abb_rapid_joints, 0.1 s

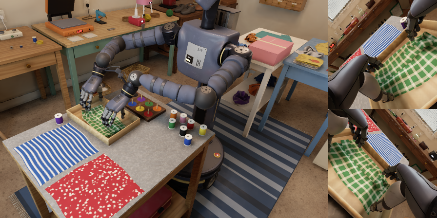R joints 64 49 -64 98 56 -61 27, 621 -212 833, 6 2 -100, 94 34 6, 86, tips 15 -3 125, 21 98 125, 4 98 126, -12 97 122, -28 97 106. L joints 78 10 -85 83 40 -76 70, 622 -51 830, 6 -1 -100, -99 10 -6, 77, tips 15 0 125, 21 -92 126, 4 -93 125, -12 -92 122, -27 -91 109. Torso joints 573. Base. Camera 1101 669 1525, -61 -53 -59, -69 72 7
T_ROB_R: MoveAbsJ [63.6,49.2,-63.7,97.6,56.5,-60.6,27.0], vmax, fine, tool0;
T_ROB_R: g_MoveTo 86.3;
T_ROB_R: Set_thumb [15.3,-3.2,124.8];
T_ROB_R: Set_index [20.7,98.0,125.4];
T_ROB_R: Set_middle [4.0,98.2,125.6];
T_ROB_R: Set_ring [-12.4,96.9,121.7];
T_ROB_R: Set_little [-27.6,96.7,106.3];
T_ROB_L: MoveAbsJ [78.2,10.3,-84.7,82.6,40.4,-75.6,70.0], vmax, fine, tool0;
T_ROB_L: g_MoveTo 77.1;
T_ROB_L: Set_thumb [14.7,-0.2,124.6];
T_ROB_L: Set_index [20.6,-92.0,125.6];
T_ROB_L: Set_middle [3.8,-92.6,125.2];
T_ROB_L: Set_ring [-12.3,-91.7,121.6];
T_ROB_L: Set_little [-27.3,-91.0,108.6];
Set_torso [572.8];
Set_base [0.0,0.0,0.0];

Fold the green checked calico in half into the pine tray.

T_ROB_R: MoveAbsJ [63.3,49.8,-63.5,98.7,56.0,-60.3,27.6], vmax, fine, tool0;
T_ROB_R: g_MoveTo 78.3;
T_ROB_R: Set_thumb [15.3,-0.2,124.8];
T_ROB_R: Set_index [20.7,94.0,125.5];
T_ROB_R: Set_middle [4.1,94.2,125.6];
T_ROB_R: Set_ring [-12.4,93.9,121.7];
T_ROB_R: Set_little [-27.3,95.1,106.5];
T_ROB_L: MoveAbsJ [78.2,10.5,-84.9,83.3,39.6,-76.0,70.5], vmax, fine, tool0;
T_ROB_L: g_MoveTo 69.4;
T_ROB_L: Set_thumb [14.7,-4.2,124.6];
T_ROB_L: Set_index [20.6,-88.0,125.6];
T_ROB_L: Set_middle [3.8,-87.6,125.2];
T_ROB_L: Set_ring [-12.3,-87.7,121.6];
T_ROB_L: Set_little [-28.0,-90.2,108.4];
